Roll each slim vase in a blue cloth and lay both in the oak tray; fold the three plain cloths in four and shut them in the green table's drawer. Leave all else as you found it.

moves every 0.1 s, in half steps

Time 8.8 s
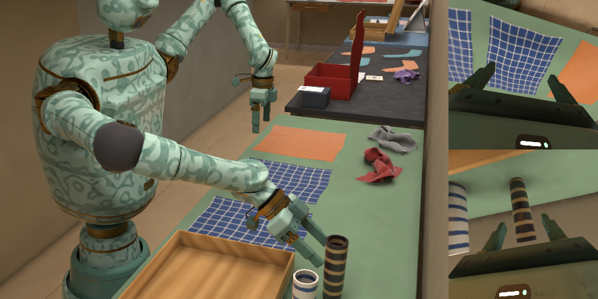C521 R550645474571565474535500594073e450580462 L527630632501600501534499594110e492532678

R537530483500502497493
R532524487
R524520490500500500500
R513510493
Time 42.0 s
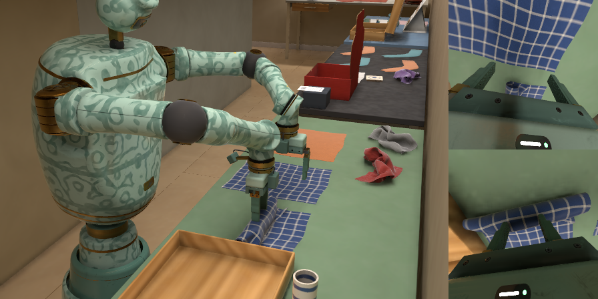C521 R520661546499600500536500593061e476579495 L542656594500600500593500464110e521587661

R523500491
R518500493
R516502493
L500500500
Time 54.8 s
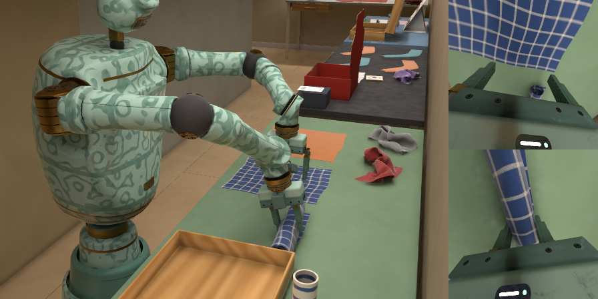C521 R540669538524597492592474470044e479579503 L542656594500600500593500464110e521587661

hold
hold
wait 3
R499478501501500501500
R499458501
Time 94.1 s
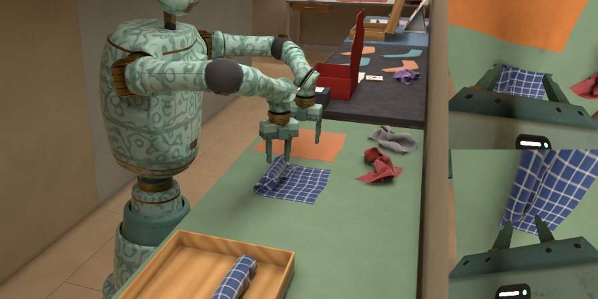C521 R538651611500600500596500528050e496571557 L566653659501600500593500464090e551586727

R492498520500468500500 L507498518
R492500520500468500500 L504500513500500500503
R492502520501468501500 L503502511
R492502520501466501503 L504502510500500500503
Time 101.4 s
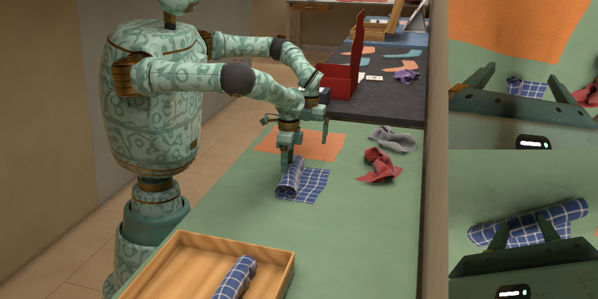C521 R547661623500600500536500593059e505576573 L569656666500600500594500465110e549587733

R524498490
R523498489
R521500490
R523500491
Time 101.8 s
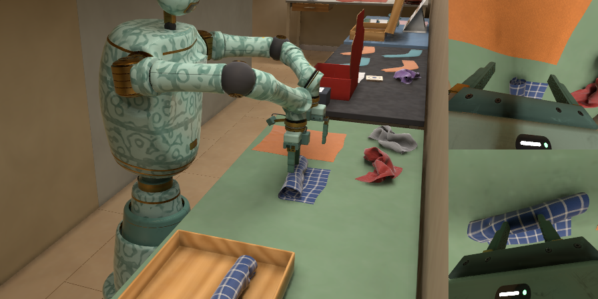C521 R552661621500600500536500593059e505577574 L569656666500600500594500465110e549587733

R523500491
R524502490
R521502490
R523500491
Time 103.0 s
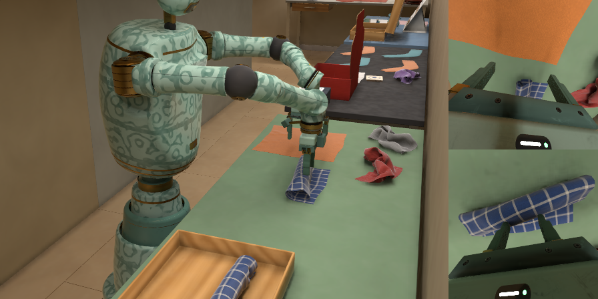C521 R563661617500600500536500593059e507581579 L569656666500600500594500465110e549587733

R496476504
R482476510
R466486514
R458498517
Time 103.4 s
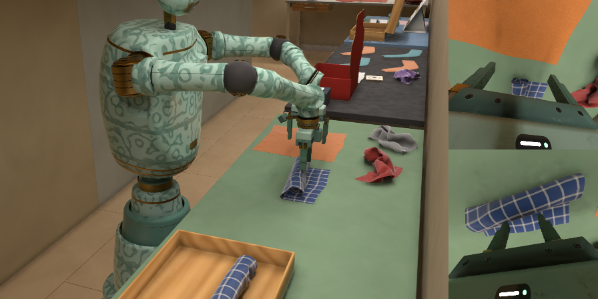C521 R560657619500600500536500593059e506577577 L569656666500600500594500465110e549587733

R458506517
R468516513
R480524509
R492524503
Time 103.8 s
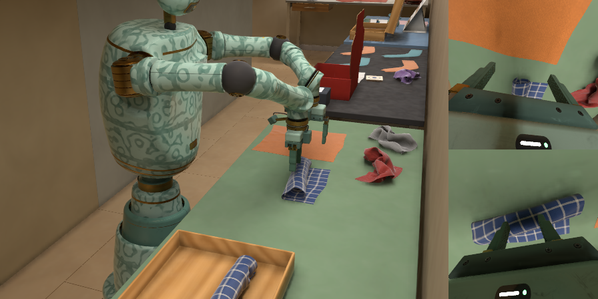C521 R553661621500600500536500593059e506577574 L569656666500600500594500465110e549587733

R497518500
R503508497
R508506494
R518502493
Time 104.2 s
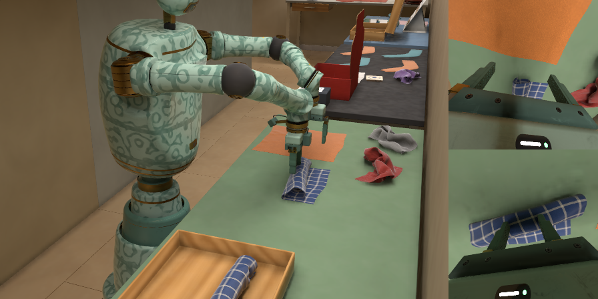C521 R554662621501600501536499593059e506578575 L569656666500600500594500465110e549587733

R524498490
R525496489
R524498487
R523498489
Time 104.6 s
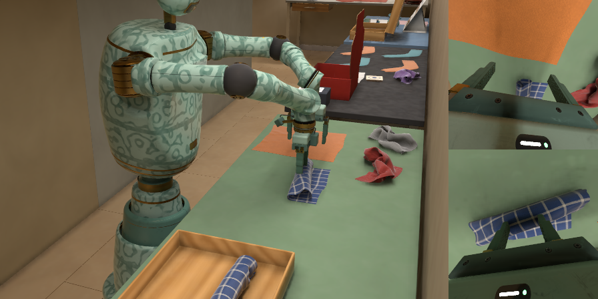C521 R559661619500600500536500593059e506579577 L569656666500600500594500465110e549587733

R523498491
R523498491
R524498490
R523498491
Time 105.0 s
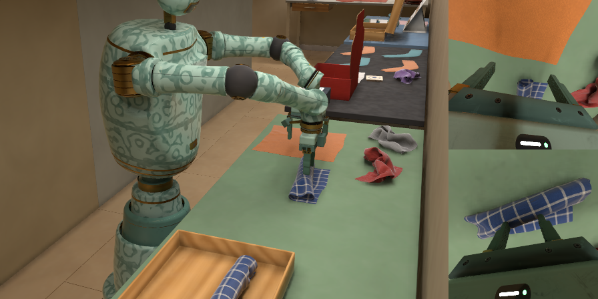C521 R564661617500600500536500593059e507581580 L569656666500600500594500465110e549587733

R523498491
R523498491
R523500491
R523500491
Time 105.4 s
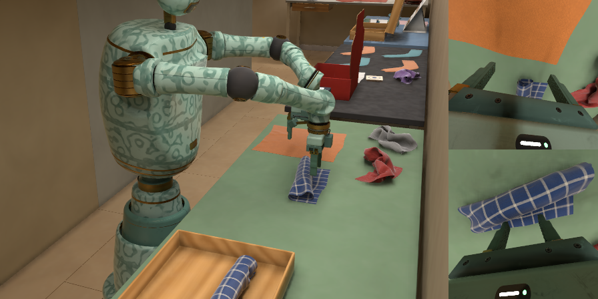C521 R569661615500600501536500593059e508583583 L569656666500600500594500465110e549587733

R524500490499500499500
R524500490
R520500491
R511500494
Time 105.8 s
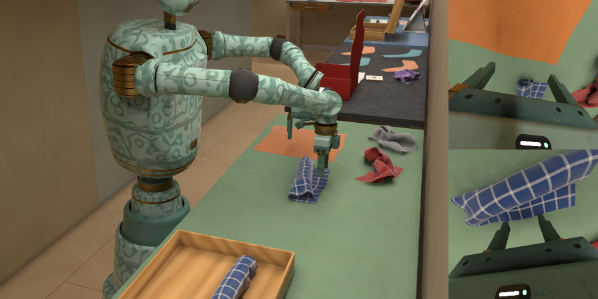C521 R574661613500600500536500593059e509586588 L569656666500600500594500465110e549587733

hold
hold
hold
R499484501500510500500
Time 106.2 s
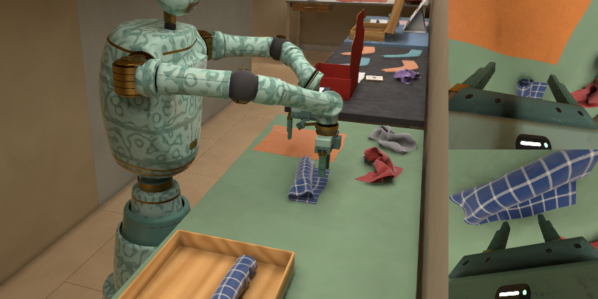C521 R574661613500600500536500593059e509586589 L569656666500600500594500465110e549587733

R497470500500520500503
R497470500501526499500
R496478499501530499500
R494486500503530497500
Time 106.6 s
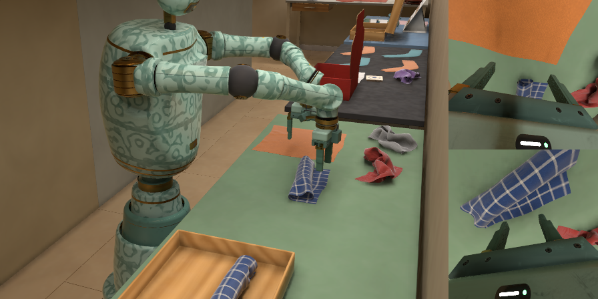C521 R574655613501600501554499584062e509582586 L569656666500600500594500465110e549587733

R494490503504530496500
R492492503504532496500
R492492503504532496500
R490494501504532496500
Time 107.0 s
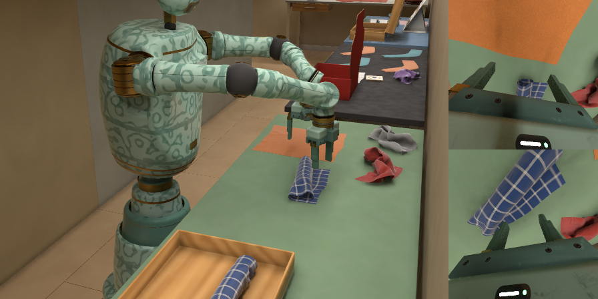C521 R573654614505600503572495569062e508580581 L569656666500600500594500465110e549587733

R490494504504534496503
R490494504504534496500
R490496504504534496500
R490496501504534496500
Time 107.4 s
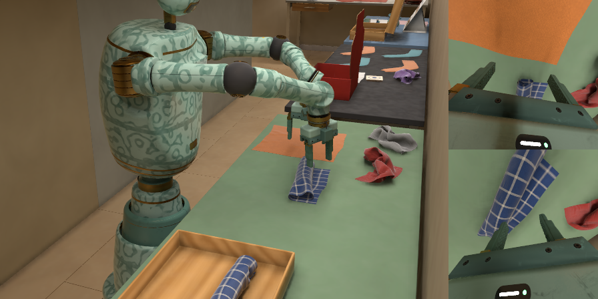C521 R571653614509600504587490548065e506578577 L569656666500600500594500465110e549587733

R492498503504532496500
R493498501503532494500
R493500501503534494503
R493502501501536493500
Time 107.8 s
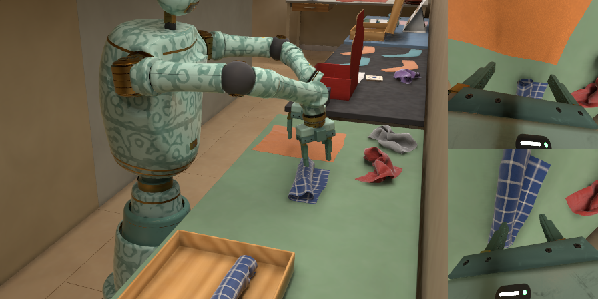C521 R569653614514599503596486525068e505577574 L569656666500600500594500465110e549587733

R494502500500534492500
R494504500500536492500
R494506500501536493500
R494508500501536493500
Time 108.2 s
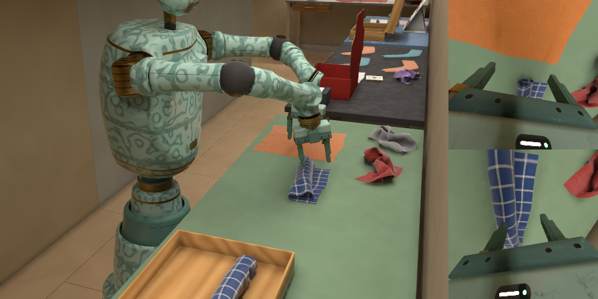C521 R568655614520598499598480499068e505576572 L569656666500600500594500465110e549587733

R494508500500534492500
R494508500499532493500
R496506501500528494503
R496506501500524494500
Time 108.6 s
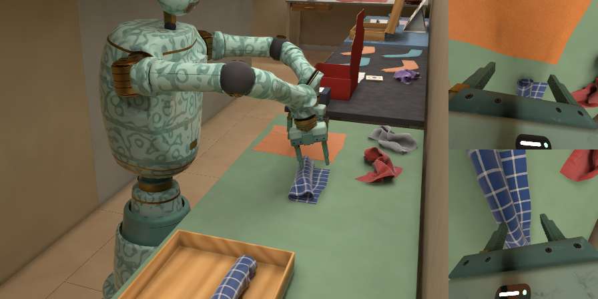C521 R568656614524597494594475477071e505576572 L569656666500600500594500465110e549587733

R497504500501518496500
R497502500500510497500
hold
hold
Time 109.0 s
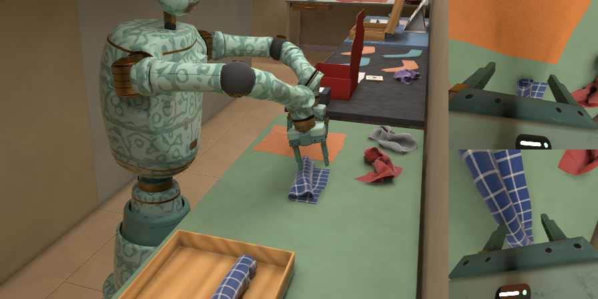C521 R567657614525596492592474471071e505577573 L569656666500600500594500465110e549587733

R500498500
hold
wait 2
R482496510504496510477
R462494518506494520460
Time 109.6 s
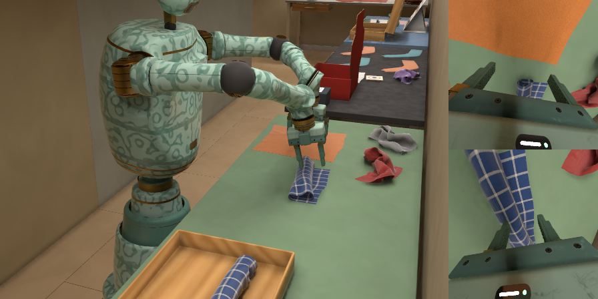C521 R565657615520598494594479472042e505576572 L569656666500600500594500465110e549587733

R453494521506492523473
R453500521506492523491
R455508520506494520500
R459516518504494518494
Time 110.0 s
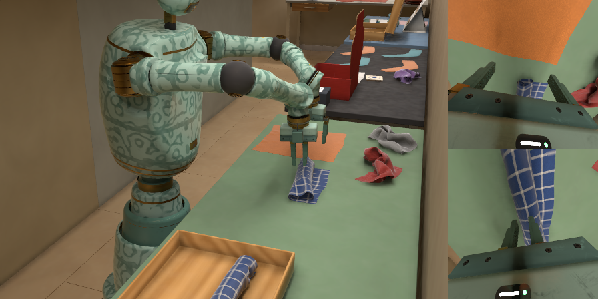C521 R555657620505600499597494477016e505576572 L569656666500600500594500465110e549587733

R470518513503496514500
R480520509503498508500
R489520503
R497518500
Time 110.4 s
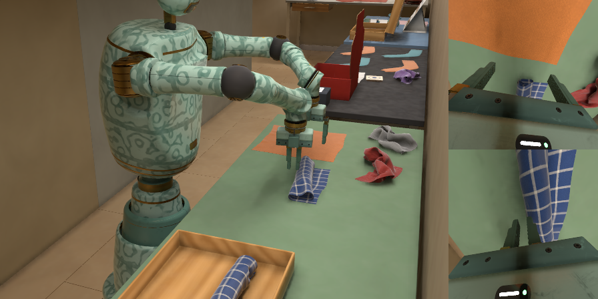C521 R552662621500600500598500478016e505579573 L569656666500600500594500465110e549587733

R503510500
R507504499
R513498496
R521492493
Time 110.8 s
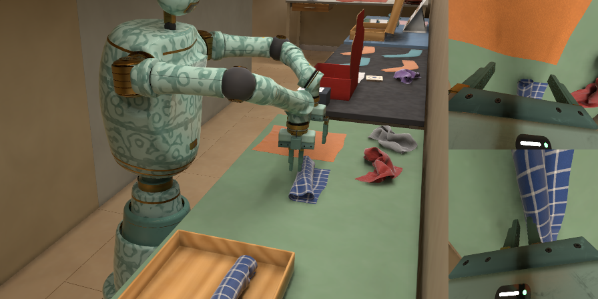C521 R554663621500600500598500478016e505581574 L569656666500600500594500465110e549587733

R525492494
R525494494
R523496494
R524498493
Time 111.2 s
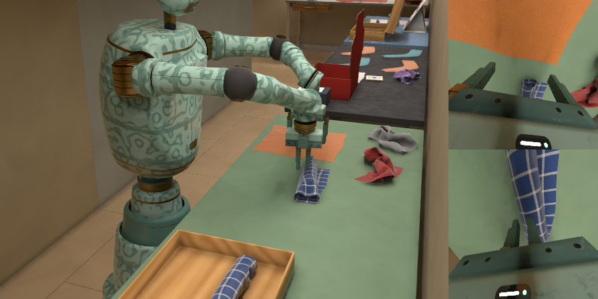C521 R559661619500600500598500478016e506581577 L569656666500600500594500465110e549587733

R525498494
R525498494
R525500494
R527500493
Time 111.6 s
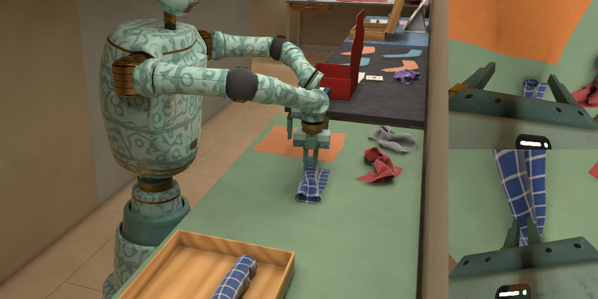C521 R565661618500600501598500478016e507583580 L569656666500600500594500465110e549587733

R528500494
R530500493499500499500
R530500493
R528500491
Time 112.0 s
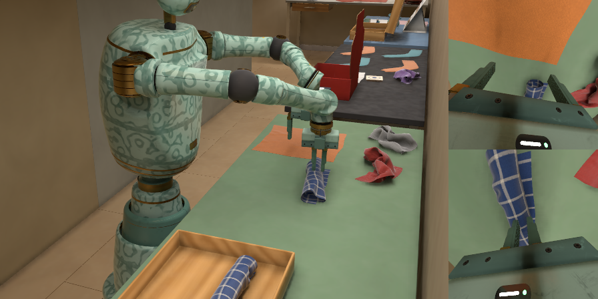C521 R572661617500600500598500478016e509585586 L569656666500600500594500465110e549587733

R527502493
R524502493
R523504494
R520504494
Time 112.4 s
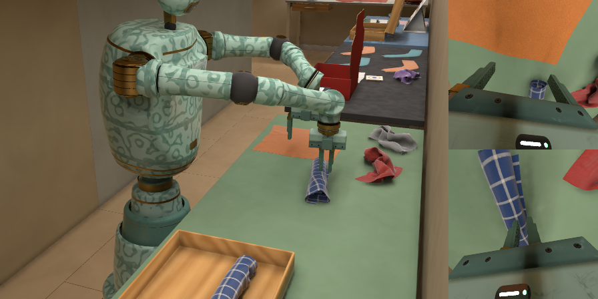C521 R577661616500600501598500478016e509588593 L569656666500600500594500465110e549587733

R517500494
R513500496
hold
hold
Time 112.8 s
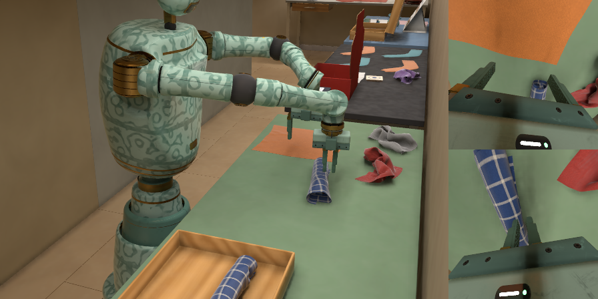C521 R579661615500600501598500478016e509591600 L569656666500600500594500465110e549587733

R500500500
hold
hold
hold
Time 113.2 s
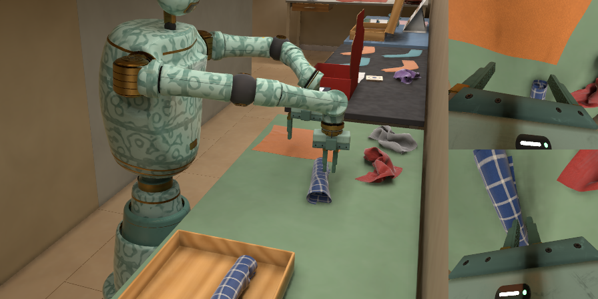C521 R579661615500600500598500478016e509591600 L569656666500600500594500465110e549587733

R500494500500500500503
R500490500500500500507
R499488501
R497488500499500499513
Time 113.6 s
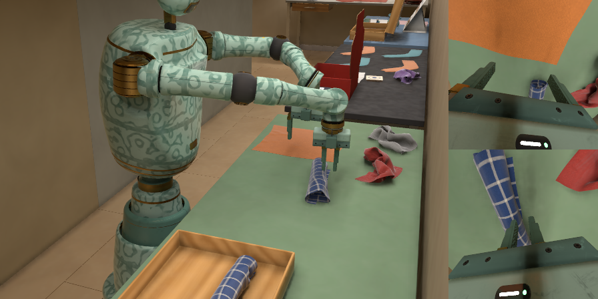C521 R579659615500600500598500478035e510590600 L569656666500600500594500465110e549587733

R496490499
R490494499499498496513
R486496497499498493500
R480494497499498490513
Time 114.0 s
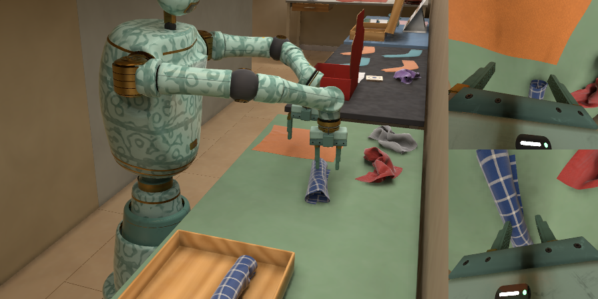C521 R577658615504600499598496479061e509586591 L569656666500600500594500465110e549587733

R480494497499496487500
R479496499499496487513
R480498500499498490500
R484498499499498493500
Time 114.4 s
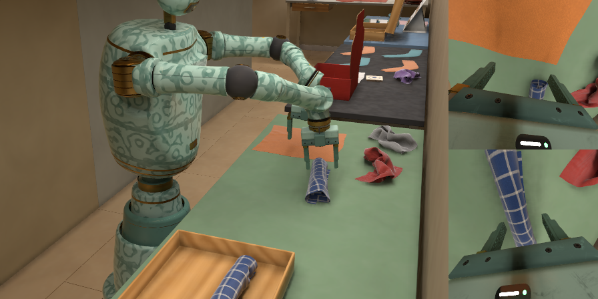C521 R573658614512599497597488481075e508581580 L569656666500600500594500465110e549587733

hold
hold
hold
R489508503500502492497
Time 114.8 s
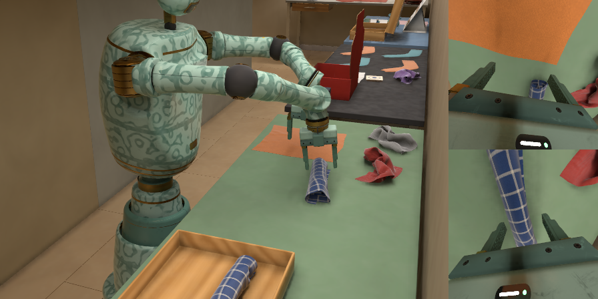C521 R572658614514599497597485482075e507580579 L569656666500600500594500465110e549587733

R479516504499502482496
R480520506497502483500e493492479
R487524504497502489500e497498494
R497530503
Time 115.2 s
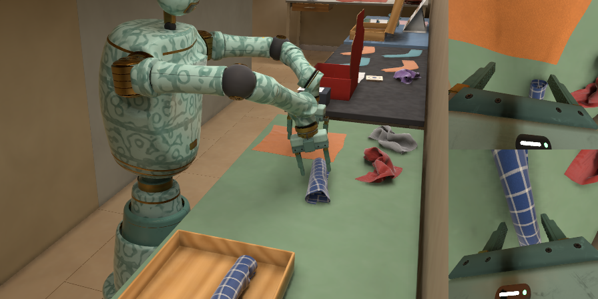C521 R569663615525597495595475481071e506579575 L569656666500600500594500465110e549587733

R504532499501500499497
R507530499
R507524499
R503514500
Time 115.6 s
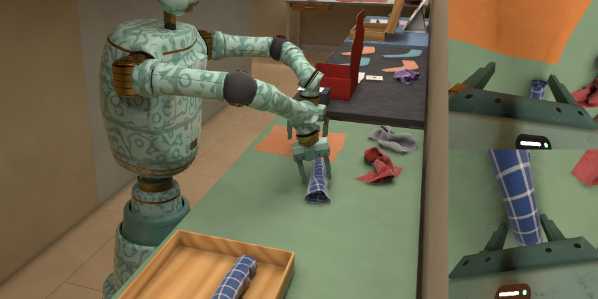C521 R571669615525597495595475480068e506584576 L569656666500600500594500465110e549587733

R500504500499500499500
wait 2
R500498500500500500460
R500498500500500500460
R500498500500500500460
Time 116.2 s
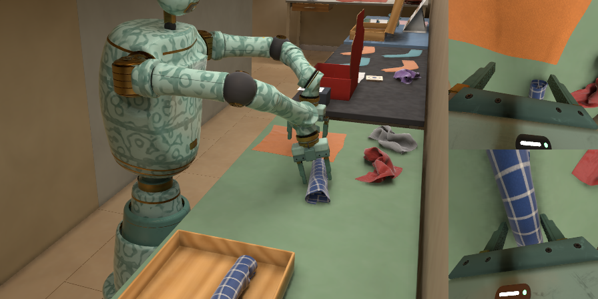C521 R571669614525597495595474480068e506584576 L569656666500600500594500465110e549587733

hold
hold
R499500501500500500460
R499500501500500500490
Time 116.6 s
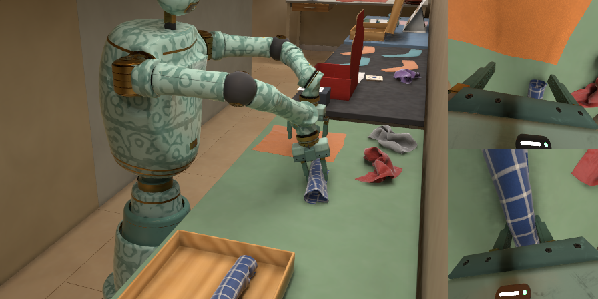C521 R571669614525597495595474480044e506584576 L569656666500600500594500465110e549587733

R497498500500500500490
R497498500500500500490
hold
hold
R500500500
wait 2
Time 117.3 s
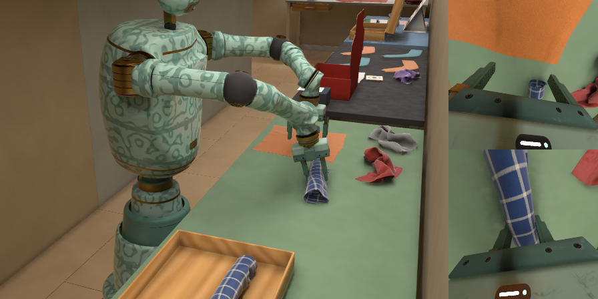C521 R571669614525597495595474480044e506584576 L569656666500600500594500465110e549587733

R500478500501500501500
R500456500501502504500
R499438499501504507500
R497432500501504507500
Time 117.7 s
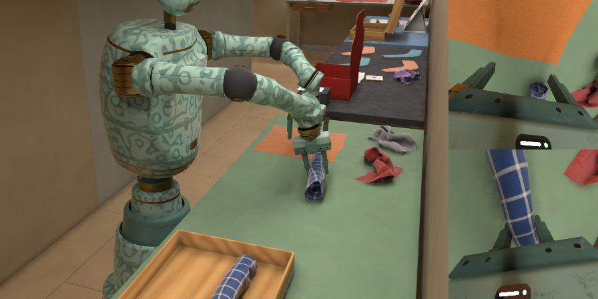C521 R571662614522597495595477479044e506580576 L569656666500600500594500465110e549587733

R499432499503504506500
R499440499503504506500
R494454494501504507500
R489466489501504507500
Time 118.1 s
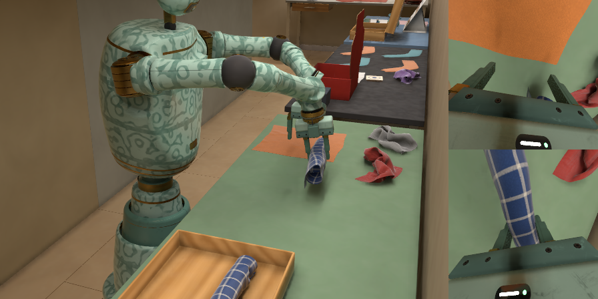C521 R570649614518598496595482476044e505572575 L569656666500600500594500465110e549587733

R476472473501504507500
R462474456501506507500
R450478439503506508500
R442480428503506508500
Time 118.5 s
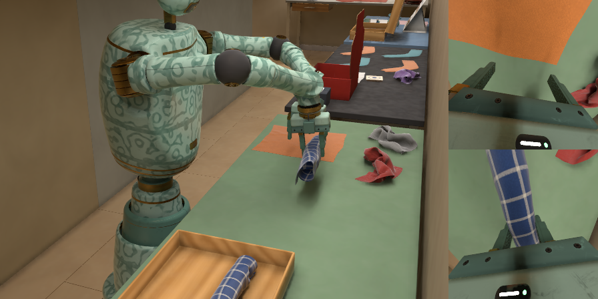C521 R563644605513599497595487472044e501568566 L569656666500600500594500465110e549587733

R435482418503504508500
R430484414503504508500
R429488410501504507500
R432492412501504507500
